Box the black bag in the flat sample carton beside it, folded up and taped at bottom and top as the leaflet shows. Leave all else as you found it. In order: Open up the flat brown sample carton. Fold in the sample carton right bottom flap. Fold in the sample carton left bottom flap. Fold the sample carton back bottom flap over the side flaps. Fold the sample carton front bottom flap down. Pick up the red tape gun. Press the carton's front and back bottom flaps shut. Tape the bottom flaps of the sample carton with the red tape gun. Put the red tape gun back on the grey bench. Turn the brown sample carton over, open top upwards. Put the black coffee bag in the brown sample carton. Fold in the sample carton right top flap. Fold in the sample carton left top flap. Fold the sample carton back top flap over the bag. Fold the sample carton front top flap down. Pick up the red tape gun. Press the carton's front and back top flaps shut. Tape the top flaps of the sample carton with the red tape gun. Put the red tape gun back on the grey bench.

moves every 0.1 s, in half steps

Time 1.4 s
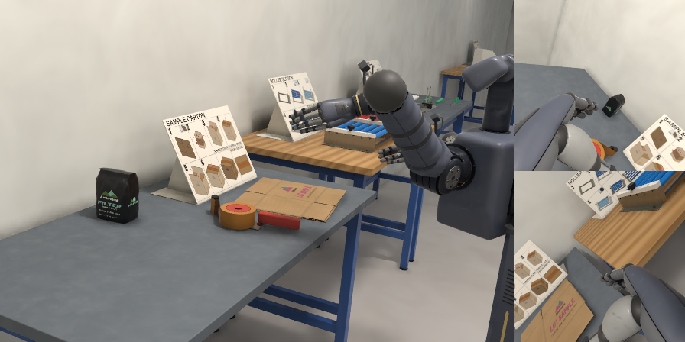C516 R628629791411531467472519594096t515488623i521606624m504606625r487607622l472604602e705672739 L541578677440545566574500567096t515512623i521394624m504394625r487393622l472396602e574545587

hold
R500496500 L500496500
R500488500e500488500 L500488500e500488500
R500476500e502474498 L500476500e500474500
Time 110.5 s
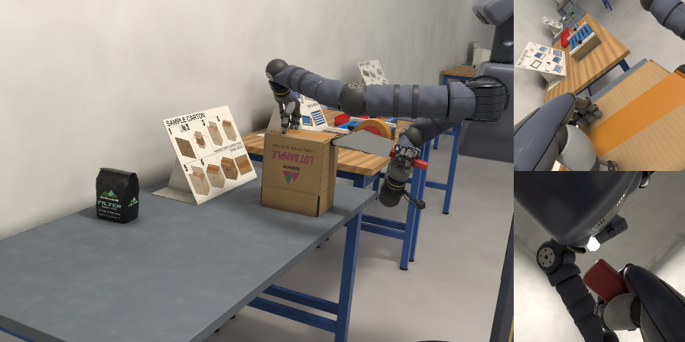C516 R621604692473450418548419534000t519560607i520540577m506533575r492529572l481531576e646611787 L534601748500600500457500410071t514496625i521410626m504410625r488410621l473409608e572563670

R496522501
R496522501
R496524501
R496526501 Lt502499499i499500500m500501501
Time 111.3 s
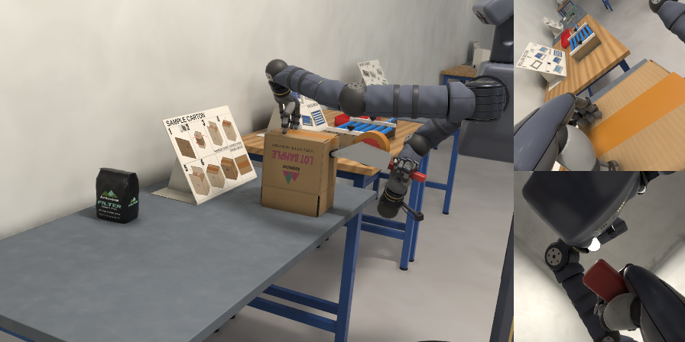C516 R621614692474450418548419534000t519560607i520540577m506533575r492529572l481531576e650617783 L534601748500600501457501410070t516496624i520410625m504410625r488410621l473409608e572563670

R503458497495500485500e506498519
R507442496493500479500e509496525
R509436496493500477500e511498524
R510434498491500475500e512500520 Lt499500501
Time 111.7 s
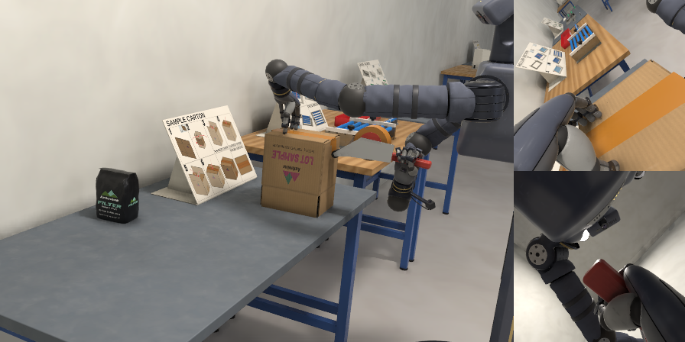C516 R622602691466449421535415539000t519560607i520540577m506533575r492529572l481531576e653617787 L534601748500600501457501410070t516496624i521411625m505410625r488410621l473409608e572564670

R508430498489500476500l504502496e514502515
R503428497489500476500e515504511
R503428497490500473500e514508507 Lt498500500m499501501
R504428501491500477500e512504510 L496512499498500500500
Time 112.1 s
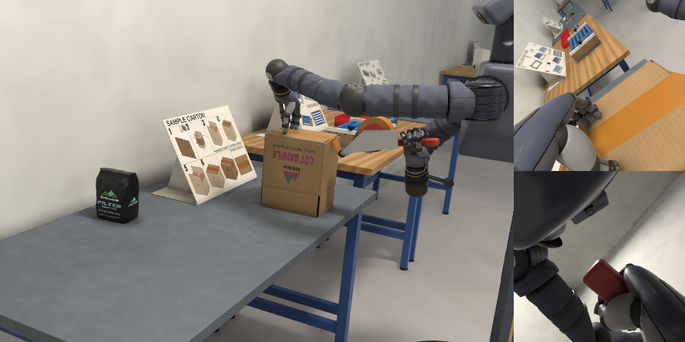C516 R623587691455450426517414548000t519560607i520540577m506533575r492529572l481532576e657618790 L534601748500600501457501410070t516496625i521411625m504411625r488410621l473409608e572564670

R506430507495500485500e506498511
R506432509496500489500e503496512 Lt498500500
R506432511496500491500e502496508
R505434513498500492500e502494510
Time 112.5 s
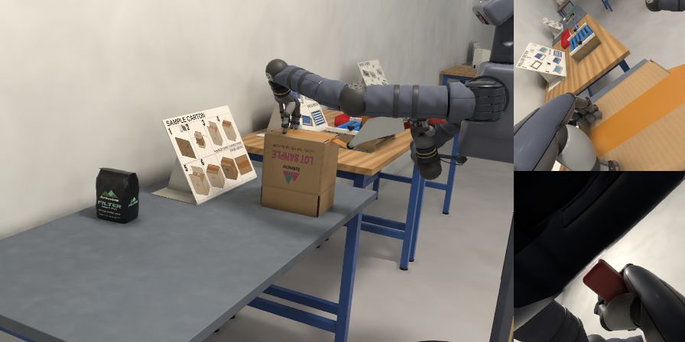C516 R625571693449451429507416553000t519560607i520540577m506533575r492529572l481532576e658619791 L534601748500600501457501410070t516496625i521411625m504411625r488410621l473409608e572564670

R502434520e499488515 Lt497499500
R503436524500500498500e496486517
R501436524500500498500e493484514
R499452516e496490509
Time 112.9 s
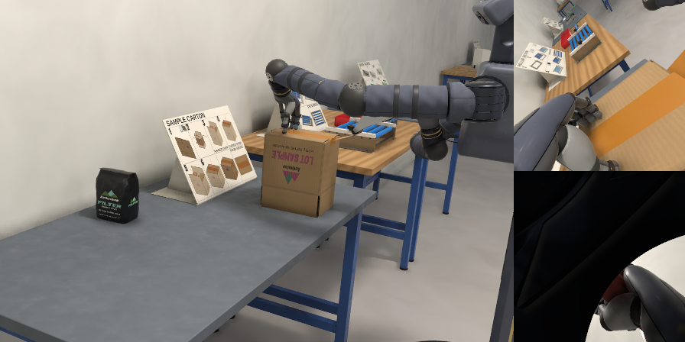C516 R626557697447452430503417555000t519560607i520540577m506533575r492529572l481532576e658617794 L534601748500600501457501410070t515496625i521411625m504411625r488410621l473409608e572564670

R499480506e497494505
Re497496503
hold
R496498501502500502500
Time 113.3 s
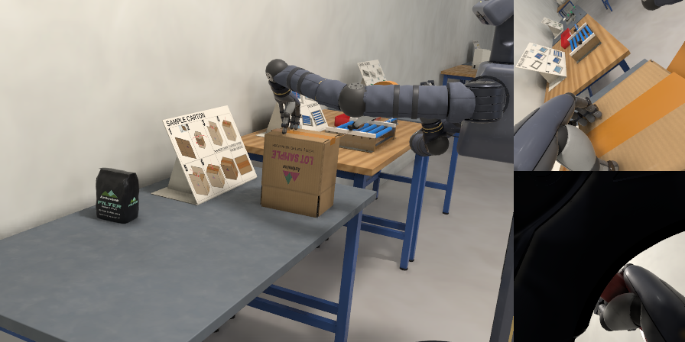C516 R626555698447452430503417555000t519560607i520540577m506533575r492529572l481532576e658617795 L534601748500600501457501410070t515496625i521411625m504411625r488410621l473409608e572564670

hold
R498508498503500503500 Lm499500500
R497546488507500513500e495492503 L498514498t499500499
R496580480512498520500e490488502 L498516498
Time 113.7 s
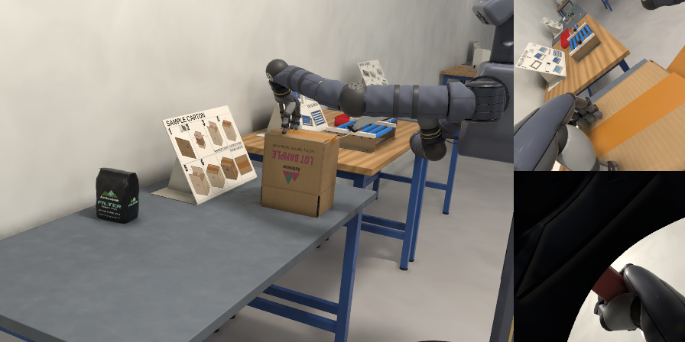C516 R626561696450451429508416553000t519560607i520540577m506533575r492529572l481532576e658616795 L534601748500600501457501410070t515496624i521411625m504411625r488410621l473409608e572564670

R494590481514498526500e485488499
R494590483515498530500e483490496 Lt499499500i501499500m499500501
R493586487517498529500e480488492
R492582491517500531500e478488493
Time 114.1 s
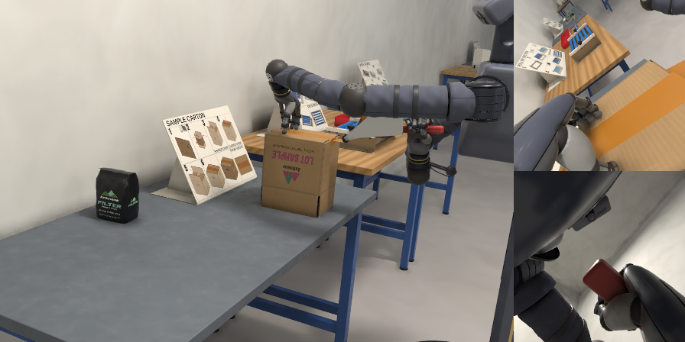C516 R626581693461449424525414545000t519560607i520540577m506533575r492529572l481532576e655615794 L534601748500600501457501410071t515496624i521410625m504411625r488410621l473409608e572564670

R492578493517500531500e477490487
R492574493517500529500e478492484
R487558499514500526500e481490488 Lt499499501
R484544503512498520500e482490492
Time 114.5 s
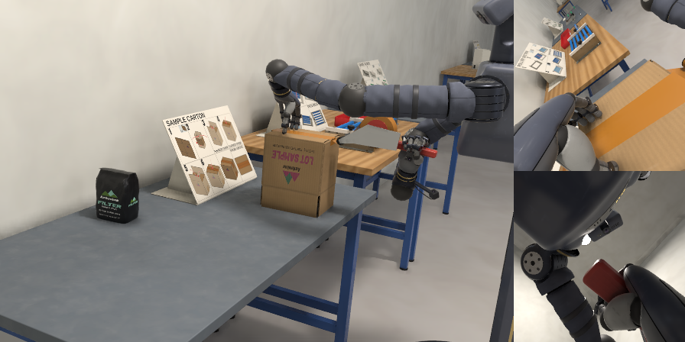C516 R625596692471449419541417538000t519560607i520540577m506533575r492529572l481532576e652614791 L534601748500600501457501410071t515496624i521410625m504411625r488410621l473409608e572564670

R485538507512500518500e482490494
R485534507510500516500e486492493 Lm499500501
R483518506e489494494 Lt500499500
R483504506e491494498
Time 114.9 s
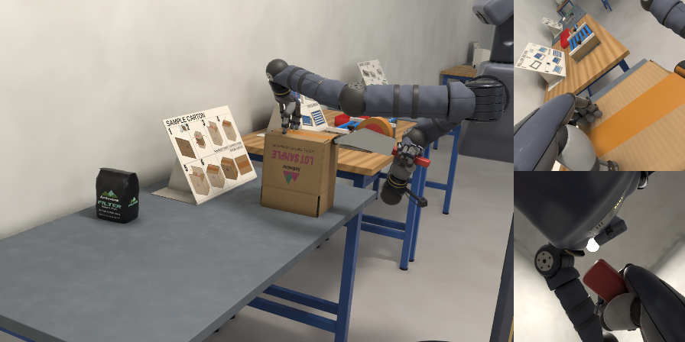C516 R622602693475450417548419535000t519560607i520540577m506533575r492529572l481532576e649613789 L534601748500600501457500410070t515496625i521410625m504411625r488410621l473409608e572563670

R485498505e492494502
R487500505e494496501 Lm500499501
R489512504e495498497
R491522504e496502491
